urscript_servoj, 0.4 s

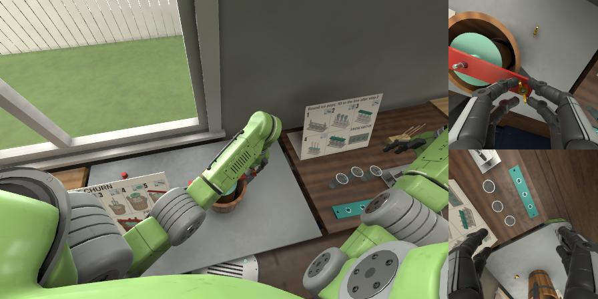R joints 40 6 88 22 114 155 -101, 446 -505 357, 0 0 -100, -100 10 0, 118, tips 18 -67 147, 18 67 147, -18 67 147, -18 -66 147. L joints -36 -17 88 34 130 134 -61, 428 -50 243, 0 0 -100, 68 -73 0, 13, tips 19 14 146, 18 -15 147, -18 -14 146, -18 14 147. Torso joints 843. Base. Head 9 57. Camera 102 8 876, 53 8 -84, 15 -99 0
servoj([0.6990, 0.1124, 1.5285, 0.3779, 1.9845, 2.7093, -1.7579]) # right
rq_move(17) # right
set_thumb([0.018, -0.067, 0.147]) # right
set_index([0.018, 0.067, 0.147]) # right
set_middle([-0.018, 0.067, 0.147]) # right
set_ring([-0.018, -0.066, 0.147]) # right
servoj([-0.6198, -0.3025, 1.5420, 0.6021, 2.2750, 2.3341, -1.0653]) # left
rq_move(230) # left
set_thumb([0.019, 0.014, 0.146]) # left
set_index([0.018, -0.015, 0.147]) # left
set_middle([-0.018, -0.014, 0.146]) # left
set_ring([-0.018, 0.014, 0.147]) # left
set_torso([0.843])
set_base([0.000, 0.000, 0.0000])
set_head([0.1490, 1.0004])

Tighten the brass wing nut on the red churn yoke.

servoj([0.6991, 0.1118, 1.5269, 0.3793, 1.9857, 2.7080, -1.7574]) # right
rq_move(16) # right
set_middle([-0.018, 0.068, 0.147]) # right
servoj([-0.6181, -0.3217, 1.6422, 0.4953, 2.3136, 2.2820, -1.6764]) # left
rq_move(236) # left
set_index([0.018, -0.012, 0.146]) # left
set_middle([-0.018, -0.013, 0.146]) # left
set_ring([-0.018, 0.012, 0.146]) # left
